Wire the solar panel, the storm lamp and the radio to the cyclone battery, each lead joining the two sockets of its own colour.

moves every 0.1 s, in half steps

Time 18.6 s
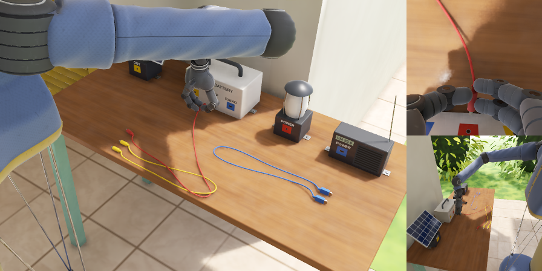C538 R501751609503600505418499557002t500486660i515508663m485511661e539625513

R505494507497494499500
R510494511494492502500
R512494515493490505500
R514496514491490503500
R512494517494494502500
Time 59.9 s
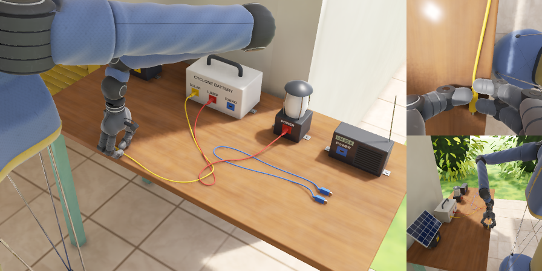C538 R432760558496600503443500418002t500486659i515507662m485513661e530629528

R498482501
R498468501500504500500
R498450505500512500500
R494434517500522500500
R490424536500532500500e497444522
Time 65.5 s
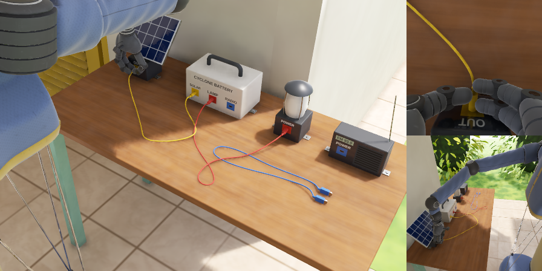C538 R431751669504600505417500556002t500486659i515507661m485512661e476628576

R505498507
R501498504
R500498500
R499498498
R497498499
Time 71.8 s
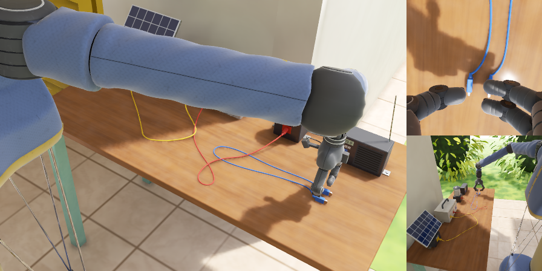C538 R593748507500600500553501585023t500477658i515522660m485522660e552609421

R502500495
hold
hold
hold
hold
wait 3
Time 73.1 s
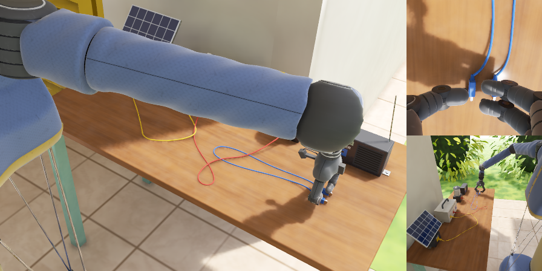C538 R593755505506599509555489583013t500482656i515518658m485517658e550611413

R494524496514502491500t500504499i500496499m500496499
R495516498t500496503i500503502m500503502
R497510499506500498500t500497502m500503501
R495508498502496499500
R494504489
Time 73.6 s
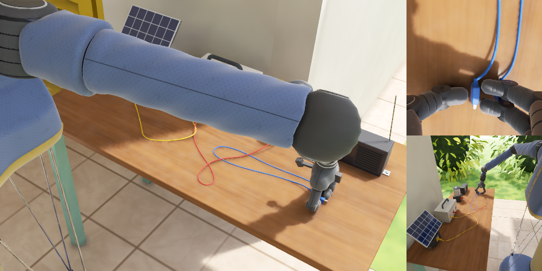C538 R592760504510599514554483583018t500479659i515519660m485519660e548613409

R491500486500494500500
R488502485500492500500
R488500485500490500500
R490496484500492500500
R497488497493500505500
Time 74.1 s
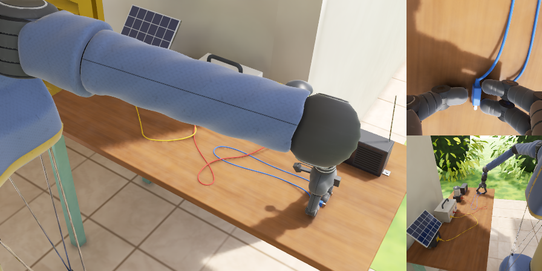C538 R590760500508599514549484586018t500479659i515520660m485519660e547613405

R504478511486508507500t500499500
R505466519481510511500e521494569
R500464513479510512500
R498472507484508510500
hold
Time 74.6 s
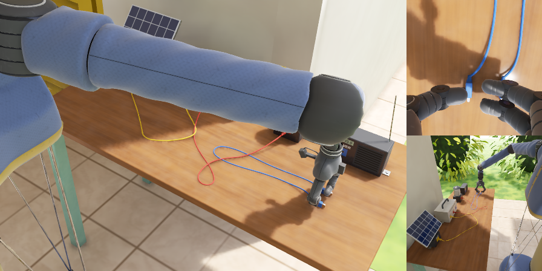C538 R591754503500600500556500583019t500479658i515520660m485520660e551611417

hold
hold
hold
hold
hold
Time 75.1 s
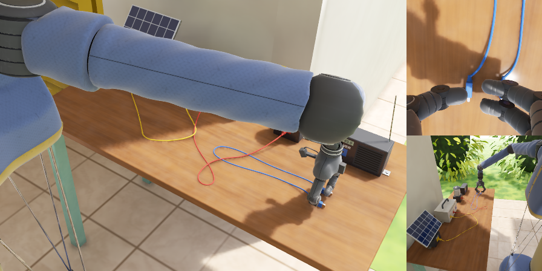C538 R591754503500600500556500583019t500479658i515520660m485520660e551611418

R498494501
hold
R498496501
hold
hold
R500500500t500501500i500499500
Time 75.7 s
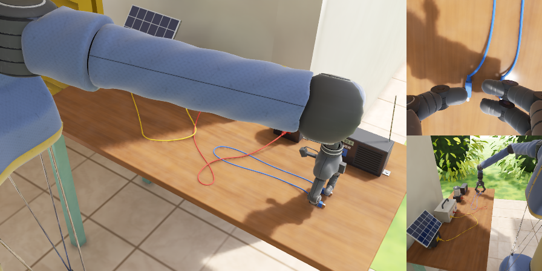C538 R591754503500600500556500583019t500479658i515520660m485520660e551611419

R501502502t500507497i500494497m500495498
R501506502t500503500i500496500m500497500
R499508503t500506498i500495498m500495498
R497510499t500513493i500489495m500489495
R497508499t500501500i500498500m500498500
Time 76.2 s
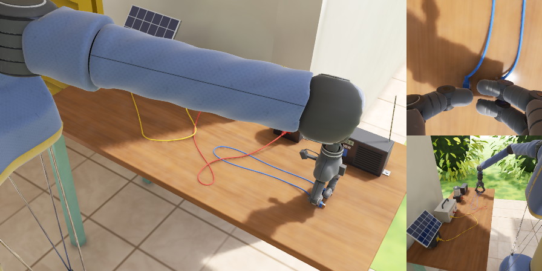C538 R592757503500600500556500583000t500490654i515511657m485511657e551612420

R494504494496500501500t500506497i500494498m500494498
R490500491494500502500t500493505i500505504m500505504
R490498489494500502500
R491498488494500502500
R491498486498500501500t500495504m500502501
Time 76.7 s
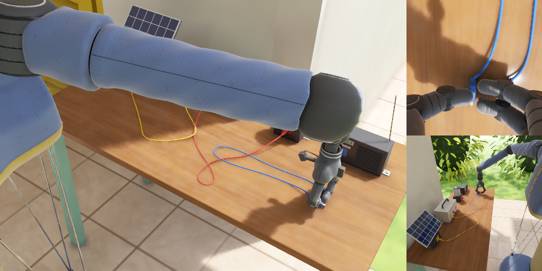C538 R590757501498600496556505583006t500486656i515514660m485515660e552613422

R489498487502500499500t500495503
R488500483t500495504
R488502485498500501500
R489500487489500506500t500500501
R488500490481500513500t500502499
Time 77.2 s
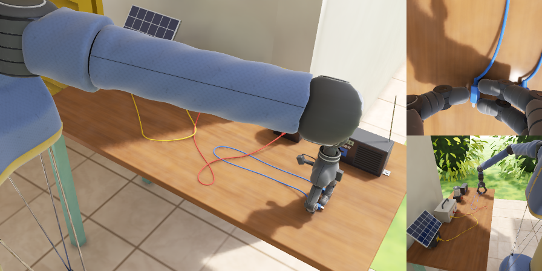C538 R588758497495600492556509583011t500482660i515514660m485515660e551613420

R492498495484500510500e512504557
R495496498491500505500
hold
R497494499500500500500
R497496499t500503500i500498500m500497500
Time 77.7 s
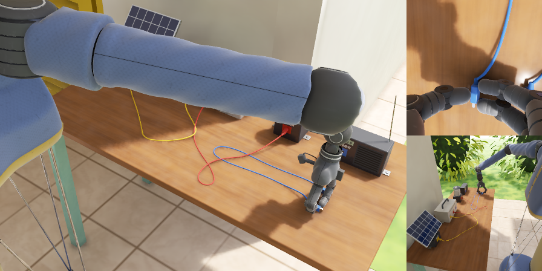C538 R587758496491599487555516582009t500483659i515515660m485515660e553613426

R494496496498502501500t500504498i500497499m500497499
R491496493496504501500t500502500i500498500m500498500
R493496498500502500500t500504497i500496498m500497498
R498498507507500495500t500501499i500498499m500498499
R502498512517500488500t500502499i500497499m500498499
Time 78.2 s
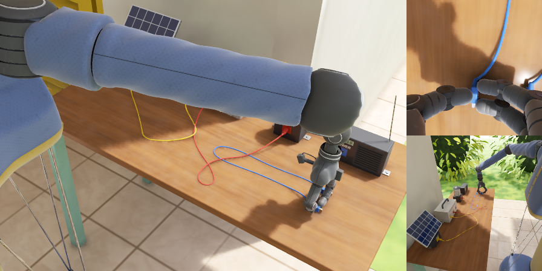C538 R587758497493599489557513581005t500486658i515513660m485513660e552613425

R503498514522500485500t500502499i500497498m500497499
R502498512526500495500i500498499m500498499
R502500512524500508500
R498502507516502526500t500503499i500497499m500498499
R493502505507502536500
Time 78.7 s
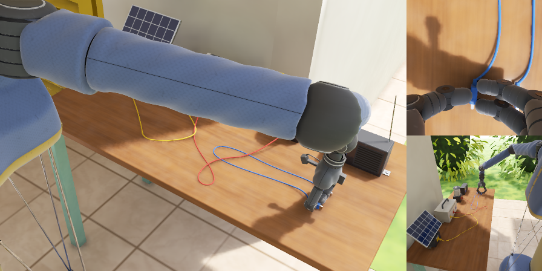C538 R587758500486599506557503582005t500485658i515513660m485512659e550613415

R493502505503502526500t500504499i500496498m500498500
hold
hold
R495498498i500497498
R495494498t500501499i500501500m500499499
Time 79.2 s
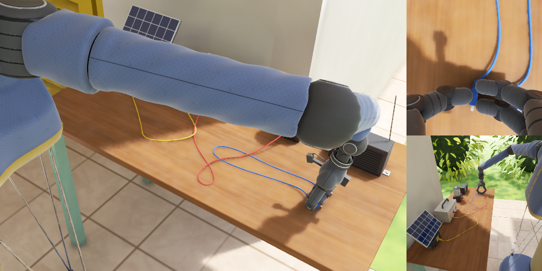C538 R587758500478597508557507582003t500486658i515511659m485513660e551614419

R496492499499500496500t500498500i500503501m500500499
R497488499497500492500t500497500i500504501m500502499
R497480497493500481500t500495500i500505501m500504500
R499474496490500472500t500492500i500509500m500508500
R499478496490500474500t500491500i500510500m500509501
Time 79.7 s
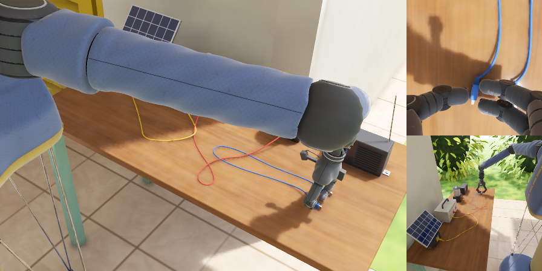C538 R587754499492600502558503581016t500480658i515518660m485518659e550612415

R501488496494502479500e503492501
Re501494502
R500496500499500496500t500499501m500502501
hold
hold
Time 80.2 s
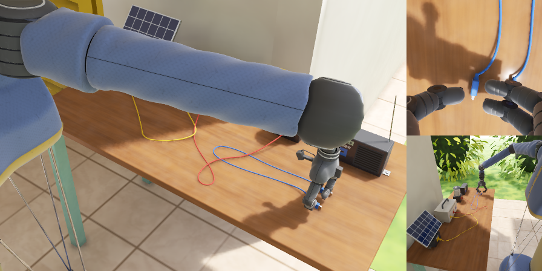C538 R588754499499600500559501581027t500475659i515524660m485524660e550610414

R497496499
hold
hold
R497496497
hold
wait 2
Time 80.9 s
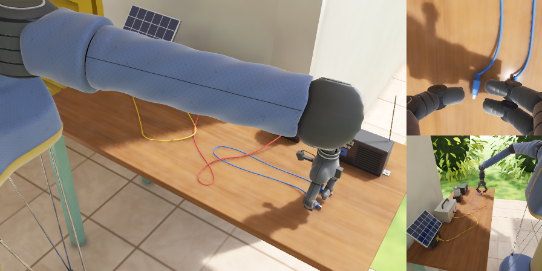C538 R588754498499600500559501581027t500475659i515524660m485524660e550610414

R501498508499506498500t500506500i500495500m500495500
R505502515499512498500
R506508517500516500500i500495500m500495500
R505512513500516500500t500503500i500495500m500495500
R500512506t500502500i500495500m500496500
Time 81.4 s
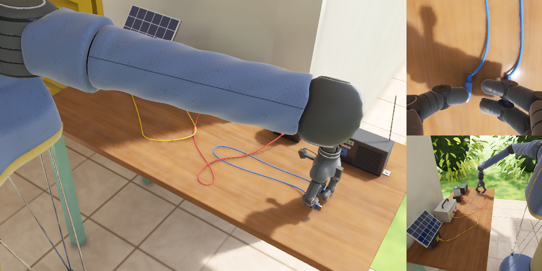C538 R589756501499600500567501575016t500481659i515519660m485518660e551612418

R498510501t500503500
R494506494498500501500t500501499i500498499m500498499
R490506491495500504500t500505497i500495497m500494497
R489504487495500504500t500509495i500491495m500490495
R489502487497500503500i500491496
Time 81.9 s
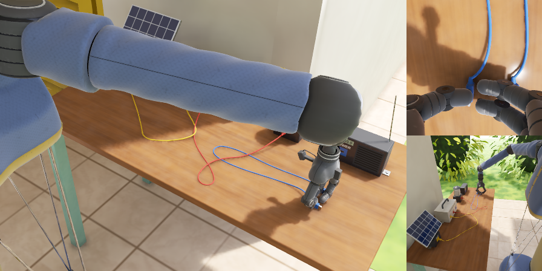C538 R588758500497600497567504574001t500488654i515512658m485511658e551613420

R487498488t500495505i500503503m500504503
R485496488502500499500t500491507i500507504m500507504
R484498487t500489508i500508504m500508504
R486502484498500501500t500489508i500504501m500503501
R487504488490500508500t500496503i500501500
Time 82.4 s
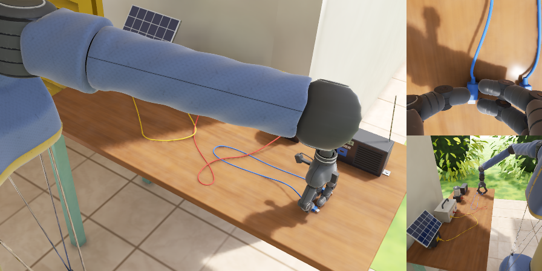C538 R585758497497600497567504574012t500482660i515515660m485515660e550613416

R488500491482500515500t500501500
R490498497486500514500t500503498
hold
hold
Rt500502499
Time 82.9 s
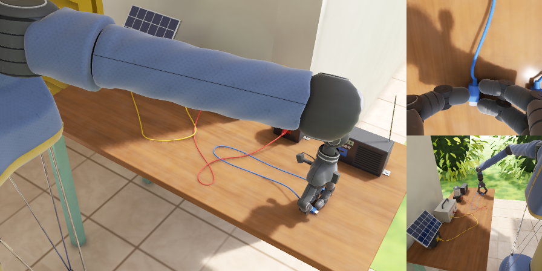C538 R584759496489599489567516573011t500482659i515516660m485515660e552614423

Ri500499500
hold
R498498501502500499500t500504498i500497499m500497499
R499498503509508497500t500511493i500491495m500491495
R500496506519518493500t500518489i500485492m500485492
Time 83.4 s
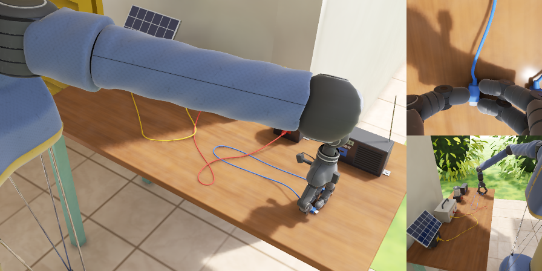C538 R584759496490599491568513572011t500483659i515516660m485516660e551614421

R501496508524522491500t500520487i500484491m500483491
R501498508525522493500
R498498507523516511500m500484492
R494500506518506527500t500519488i500485492m500485492e501506502
R495500504511502524500t500518488i500486492m500486493
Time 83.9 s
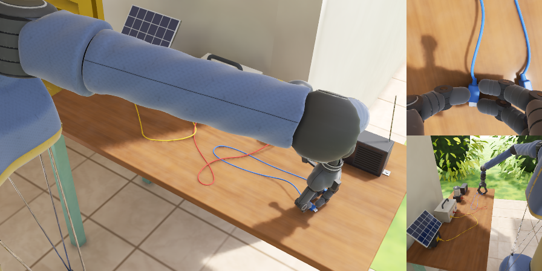C538 R584758498485598511578505562010t500483660i515515660m485515660e549614411

Rt500517489i500487493m500487494
Rt500516489i500488493m500488494
R494500500t500516490m500488495
Rt500512492i500491495m500491496
R496498499t500504498i500497499m500497499
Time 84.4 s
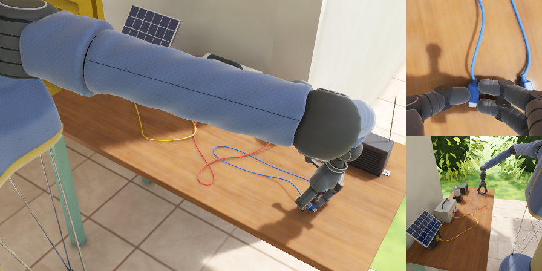C538 R584758498481597513578507562010t500482660i515515660m485515660e549614411

R496494499t500499500i500501500m500501500
R496490499499500498500t500498500i500502500m500502500
R496486501495500493500t500496500i500504500m500504500
R498480501489500483500t500493500i500507500m500507500
R500474500485500476500t500493499i500508500m500507500
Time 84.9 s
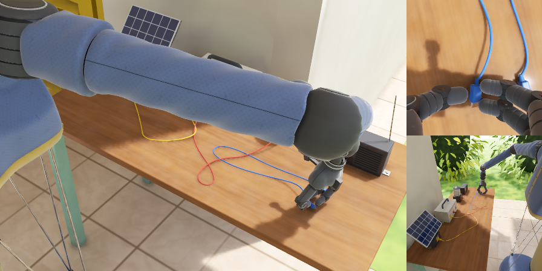C538 R584756499486599510578505562018t500478660i515518660m485518660e549613410

R502478499485500476500m500506500
R502488499487502481500t500498499
R502494499
R499496498497500497500
hold
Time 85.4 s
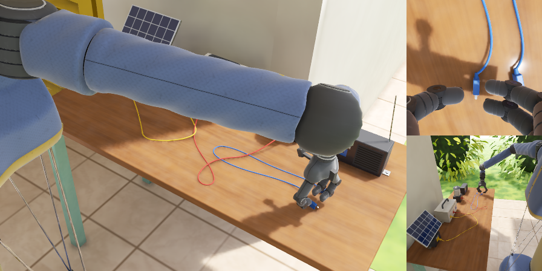C538 R585754498499600501579500561028t500474659i515524661m485524660e549612411

hold
hold
R503498508500498500500t500506500i500495500m500496500
R508502516499496498500t500507500m500495500
R511508517499496498500i500494500
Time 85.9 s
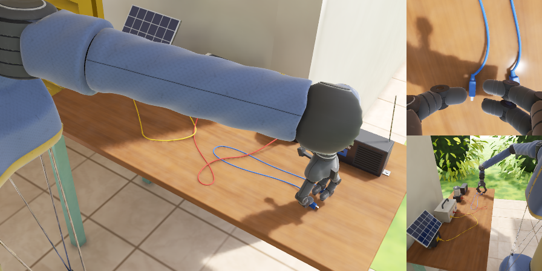C538 R587755500500600500578500563019t500479659i515521661m485521660e550612413

R507512514500496500500t500504500i500494500m500495500
R502512506m500495500
R498510501t500502500
R494506494498500501500t500500499i500498499m500499499
R490506491495500504500t500505497i500493496m500495497
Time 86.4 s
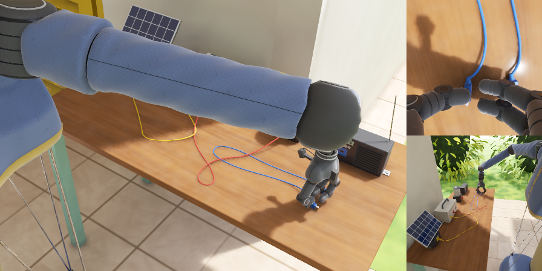C538 R587757501499600500577501564010t500484657i515515660m485516659e550614416

R488506490496500506500t500510495i500489494m500491495
R488502490497500503500t500510496i500490495m500490496e505500513
R486498490i500495498
R484496491501500497500t500491507i500508504m500506504
R483498487t500488509i500511506m500509506
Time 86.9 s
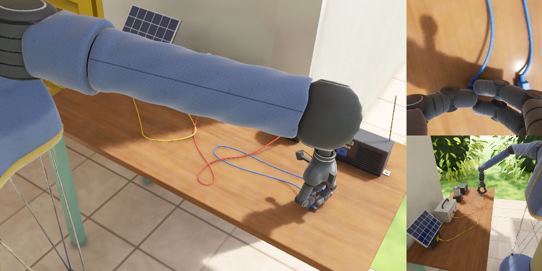C538 R584758498497600498577503563000t500491653i515510658m485510658e550613416

R483500487500500500500t500486509i500510505m500509505
R485504488491500510500t500489507i500503501m500503501
R486502492483500519500t500499500i500499499
R490500497487500516500t500502499m500499499
Rt500504498
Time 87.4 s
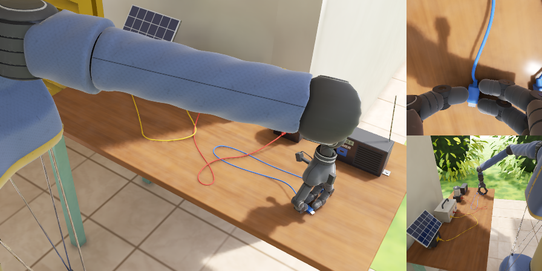C538 R582759496488599490576516563012t500481660i515515660m485516660e552614422

hold
Rt500502499
hold
hold
R497498503m500499500
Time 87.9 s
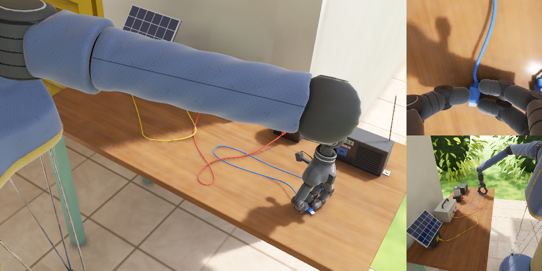C538 R581759496488599490576516563011t500483659i515515660m485516660e552614422

R497498503
Rt500502499
hold
Rm500498499
hold
Rt500502499
R495496498t500504498i500498499m500496498
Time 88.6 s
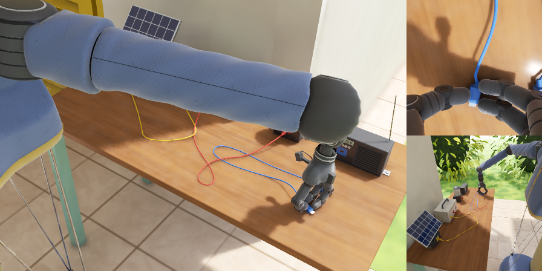C538 R581759496488599490576516563011t500483659i515515660m485516661e552614422

R492496495499502503500t500511494i500492496m500491495
R492496496501504502500t500517489i500487493m500485492
R499496504503502497500t500518488i500487493m500483490
R505498509507500489500t500517489i500492496m500482491
R507500512515500482500t500514492i500498500
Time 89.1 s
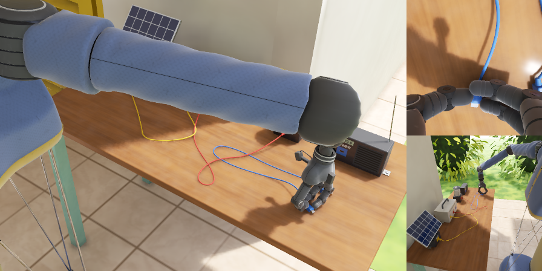C538 R581758497490599492577512562001t500488656i515502653m485520663e551614420

R506502511522502484500t500510495i500501502m500482491
R505502509523502494500t500505499i500503502m500483490
R502502510523500511500t500501503i500504504m500485491
R496502508521500529500t500499504i500505504m500487491
R495502504515500531500t500497505m500488492e502508512
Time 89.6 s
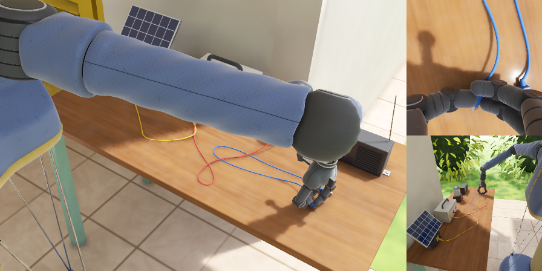C538 R583758500488599510578503562000t500493651i515505654m485520665e549614410

R494502502t500496505i500505504
R494504500502500506500m500488492
Ri500503502
Rt500499505i500502502m500487492
Rt500502503i500500501m500486492
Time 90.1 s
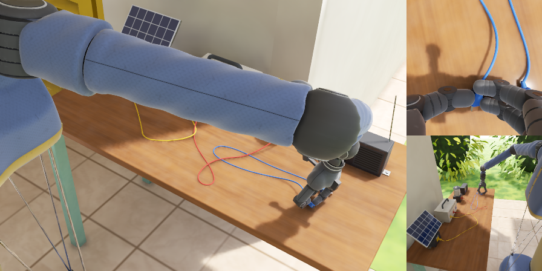C538 R582758500481597514578506562003t500489654i515508657m485520664e549614411

Rt500506500i500498499m500485491
Rt500507498i500497499
Ri500498499
Rt500504499i500499500m500491496
R498502501t500501500i500501500m500498499
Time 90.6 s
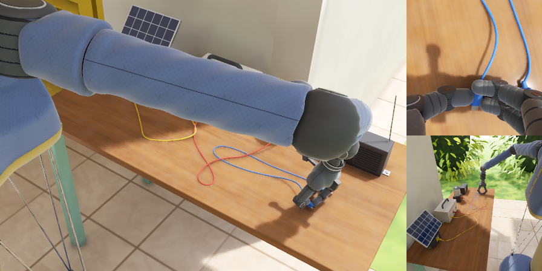C538 R582758500481597513578507562003t500488655i515506656m485520663e549614411

R498498501t500498501i500503501m500501500
R497494499499500496500t500497501i500504501m500503500
R497488497494500489500t500495500i500505500m500504500
R496478495487502481500t500493501i500510501m500506500
R497474492483502476500t500491501i500513502m500505498
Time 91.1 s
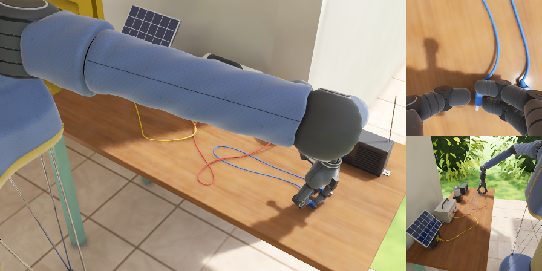C538 R582756500488599509579504562012t500483656i515511657m485523663e549613410

R499482492484500478500t500492502i500512503m500502498
R500492494488500485500m500500498
R499496498493500492500
R499496498t500499501i500502501m500499499
hold
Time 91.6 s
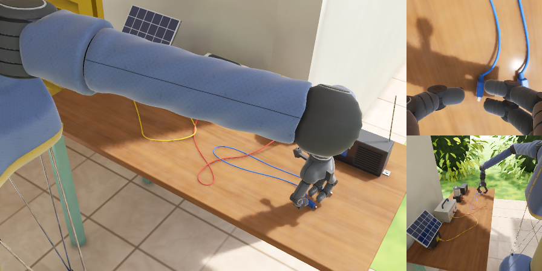C538 R583754498499600500579501561027t500475658i515523660m485525661e549612411

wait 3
R497496499
hold
hold
R505498507500504500500t500503500i500497500m500497500
R514500516500506500500t500505500i500495500m500495500
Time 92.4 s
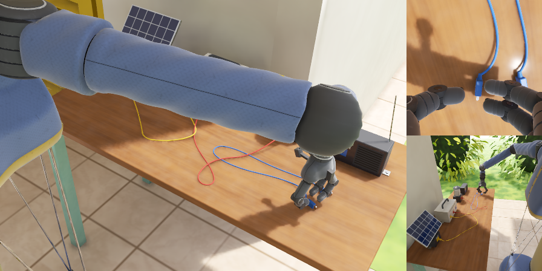C538 R584754499499600500580501560025t500476659i515523660m485523660e549612412

R518506519500508500500t500505500i500495500m500495500
R515510518502508499500t500504500i500495500m500495500e509506531
R508512510t500503500i500495500m500495500e506504521
R501508502499502498500t500503500m500495500
R492506495496500501500t500503500m500497500
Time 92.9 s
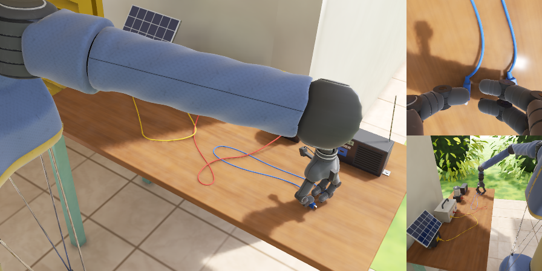C538 R587757502499600500583501556011t500483657i515516660m485516660e550613417

R488506491496500506500t500499500i500498499m500498499
R486506490496500506500t500504498i500494497m500495497
R486504490t500507496i500491495m500491495
R483502489t500507497i500492496
R483498489501500497500t500496505i500504503m500504503
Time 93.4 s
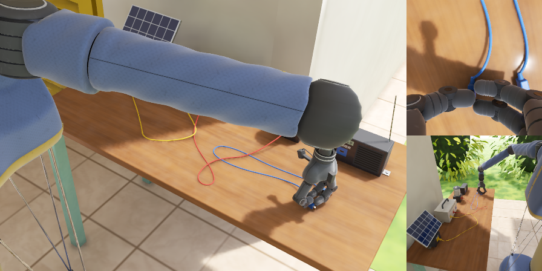C538 R584758499496600498583504556000t500491652i515508656m485509656e551613417

R481498490t500492507i500507504m500507504
R481498490501500502500t500490508i500509504m500508504
R483502489493498511500t500491507i500505502m500505502
R486504492486498520500t500493505i500501500m500501500
R489498498488500515500t500501500i500499500m500499500
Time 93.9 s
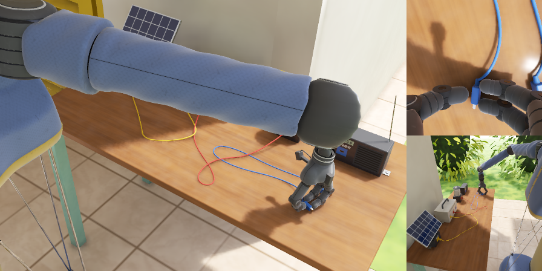C538 R581759497488599493581514556015t500480661i515517661m485517661e551614419

R494496500494500506500t500503497i500498499
hold
hold
R495488498502502495500t500497500i500503500m500503500
R497480499507504491500t500497500
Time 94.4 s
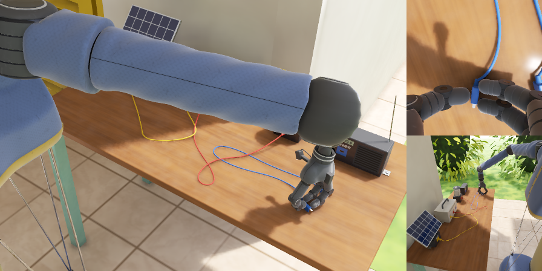C538 R580757497489599493582513555013t500482659i515516660m485517661e551614420

R505478502509504488500
R510482505509504488500
R512490509509504488500
R508496504509504488500
R503498503505504492500
